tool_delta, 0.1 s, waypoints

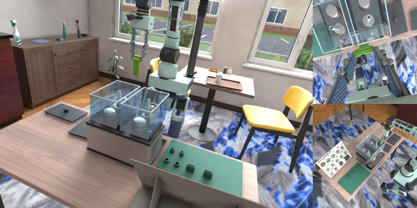R -64 234 1006, -3 99 -10, -93 1 37, 45. Base. Camera 691, 5 44 90, 99 -11 0

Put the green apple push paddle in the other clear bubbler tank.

R486536559499499501490 B500500500
